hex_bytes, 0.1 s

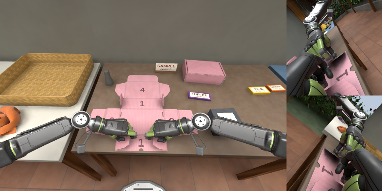R 45 566 228, -40 91 -1, -91 -40 1, 18, tips 17 24 107, 17 70 107, 6 43 74, -10 40 66, -22 39 60. L -64 565 233, 41 91 -1, -91 41 1, 18, tips 17 -24 107, 17 -70 108, 6 -44 74, -10 -40 66, -21 -39 60. Base. Head 0 49. Camera 594, 0 75 66, 100 0 0

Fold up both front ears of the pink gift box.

8037EE83E7E17FD7FBCD380080080080080080080080080080080080080080080080080F8408208077FDCCE800800800800800800800800800800800800800800800800800800800800
